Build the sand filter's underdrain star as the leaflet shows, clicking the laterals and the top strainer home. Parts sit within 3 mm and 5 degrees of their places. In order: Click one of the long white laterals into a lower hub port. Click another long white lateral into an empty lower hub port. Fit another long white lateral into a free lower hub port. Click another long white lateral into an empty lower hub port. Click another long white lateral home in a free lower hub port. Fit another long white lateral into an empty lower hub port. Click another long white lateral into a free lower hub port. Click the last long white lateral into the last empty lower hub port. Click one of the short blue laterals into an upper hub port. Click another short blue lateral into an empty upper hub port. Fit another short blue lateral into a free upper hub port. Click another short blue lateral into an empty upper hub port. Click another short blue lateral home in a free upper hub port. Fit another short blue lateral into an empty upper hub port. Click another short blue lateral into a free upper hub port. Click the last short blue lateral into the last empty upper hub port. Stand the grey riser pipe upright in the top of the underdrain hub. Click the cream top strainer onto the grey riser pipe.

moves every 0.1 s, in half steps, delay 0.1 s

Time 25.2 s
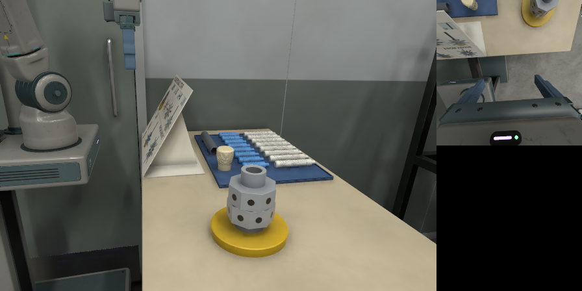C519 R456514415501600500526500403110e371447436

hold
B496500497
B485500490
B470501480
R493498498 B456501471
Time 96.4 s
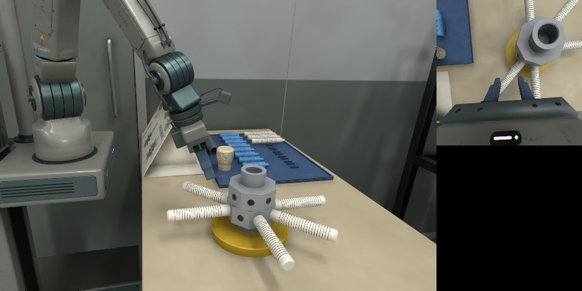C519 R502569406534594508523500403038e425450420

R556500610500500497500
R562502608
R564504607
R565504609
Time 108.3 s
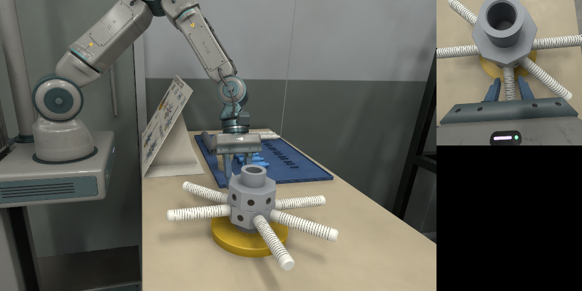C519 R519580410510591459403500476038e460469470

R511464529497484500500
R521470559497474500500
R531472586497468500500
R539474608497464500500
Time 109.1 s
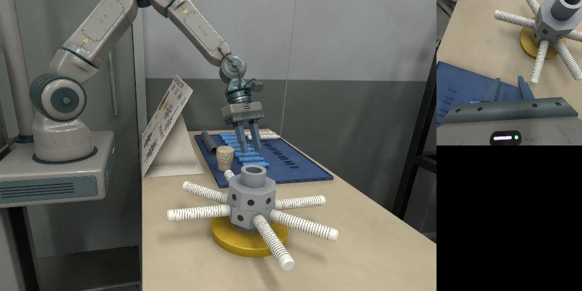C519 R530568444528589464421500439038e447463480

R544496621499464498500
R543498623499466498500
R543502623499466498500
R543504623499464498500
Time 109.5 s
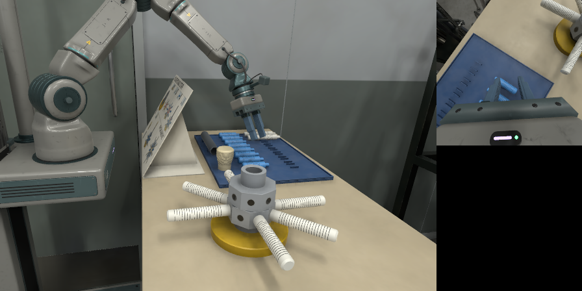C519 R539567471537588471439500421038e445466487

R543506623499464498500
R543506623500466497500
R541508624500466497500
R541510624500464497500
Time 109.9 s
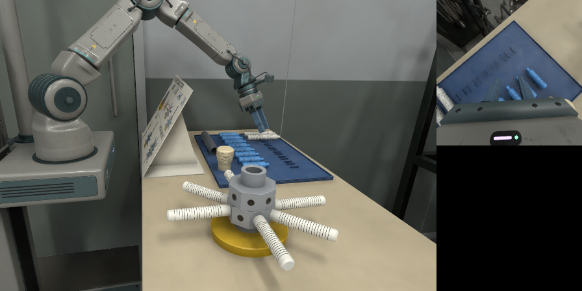C519 R547569498545587481462499408038e447471493

R541512624499464496500
R541514621499464496500
R540516622500464497500
R539518620500462497500
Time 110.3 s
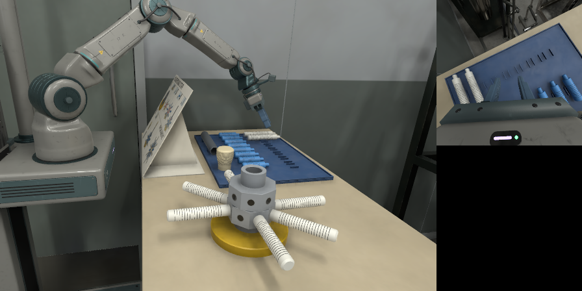C519 R555571525550586492487499401038e452480499

R538522616500462497500
R533524600502466496500
R526526580503472498500
R517528550502478499500
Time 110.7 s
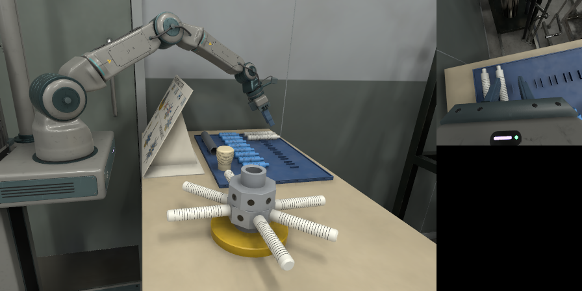C519 R562576548552585506513499401038e460493502

R508530529502484499500
R503526510
R501522502
R500514500
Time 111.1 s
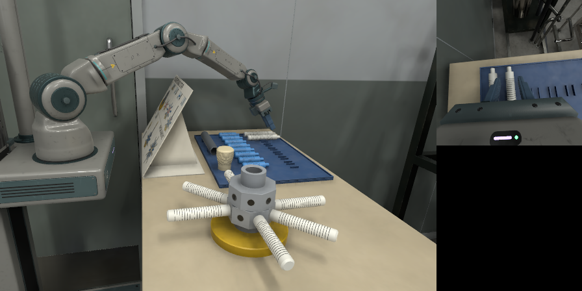C519 R563582553552585511522500402038e464499503

hold
R499500498
hold
hold
R500502500
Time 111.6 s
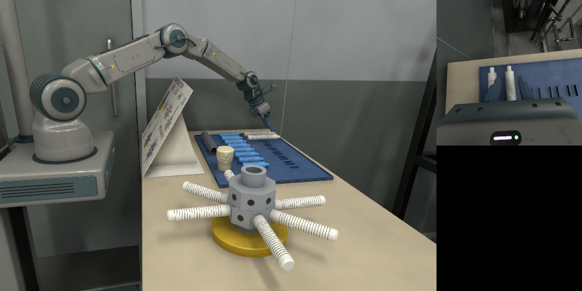C519 R563583553552585511522500402038e465500503

R498516497500498500500
R495530496
R496538495
R499536498
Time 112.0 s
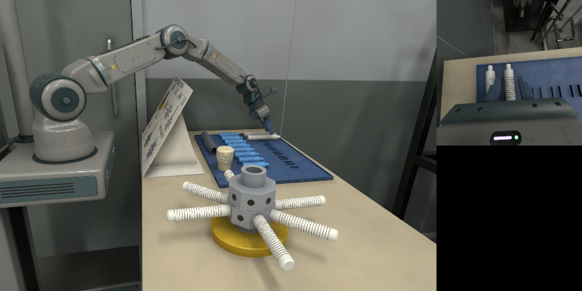C519 R563587553552585512523500403038e465501503

R500528500
R500518500500500500463
hold
hold
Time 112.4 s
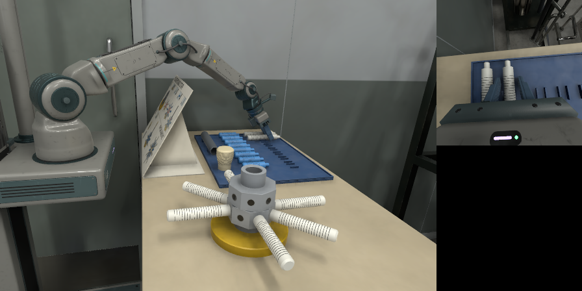C519 R563592553552585512523500403038e466504504

hold
R500498500
R500484500
R500468497500502500500
R500464493500510500500
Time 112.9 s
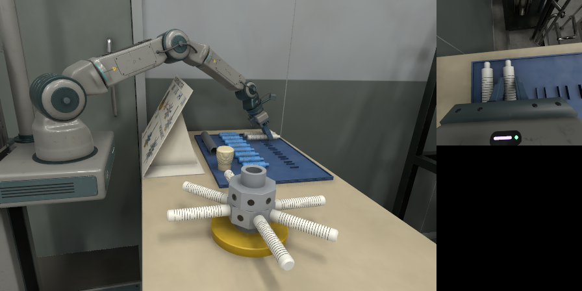C519 R563592553552585512523500403023e466504504

R500470483499520498500
R500472463499534498500
R500472436500544500500
R499472414500550500500
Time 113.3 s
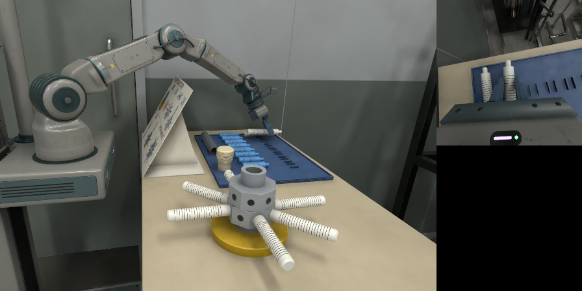C519 R563585549553585504508499400023e462501506

R497476401500552500500
R495480392499554498500
R493482386499552498500
R491486383498552501500
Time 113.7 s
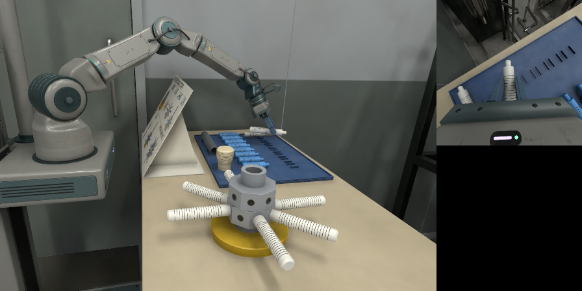C519 R563580532552585487475500403023e459496506

R488488382498552501500
R485492382500552500500
R481494380500552500500
R480496378500554500500
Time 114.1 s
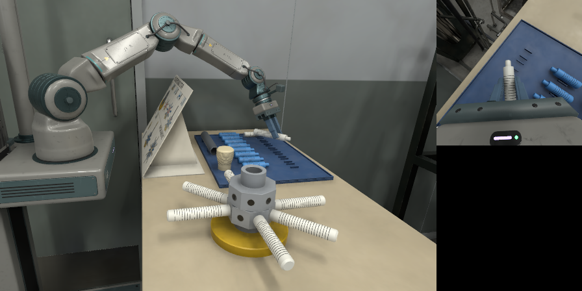C519 R561578503541585466437500422023e459493504

R481498380497552500500
R478500382497552500500
R477500381500552500500
R475502382500552500500
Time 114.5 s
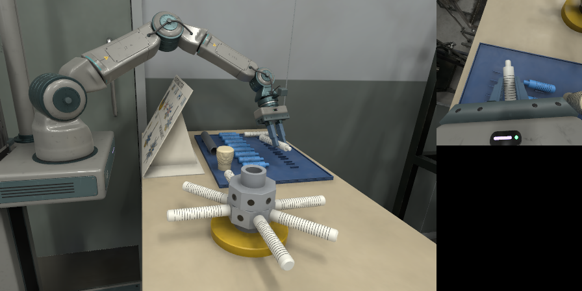C519 R557577477526584453412500453023e462493501

R475504382500552500500
R472504384500552500500
R472504384500552500500
R469506386500552500500
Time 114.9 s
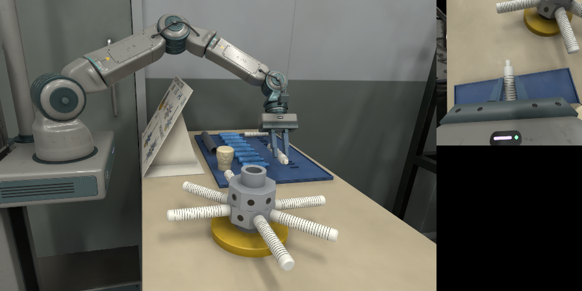C519 R552578452506585447401500490023e469495493

R466510389500552500500
R462512397500550500500
R460512405500548500500
R463512423500540500500
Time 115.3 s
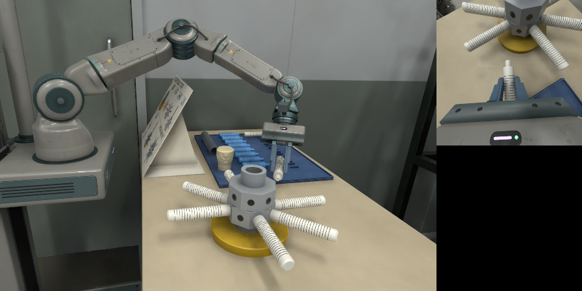C519 R546580428486585449404500528023e477499483

R467512442500532500500
R476508463498520501500
R485506479
R492504489500502500500
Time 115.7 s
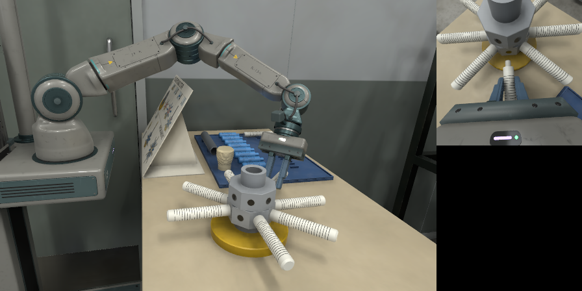C519 R539583415473585454413500550023e481501475

R495500494
hold
R500500500
hold
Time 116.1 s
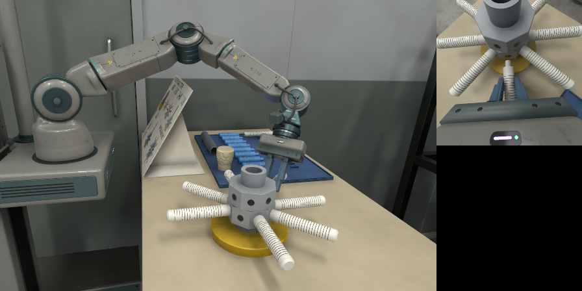C519 R538583413473585454414500551023e481501475

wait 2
R499500498
R495502496503500498500
R492502493
R491500491
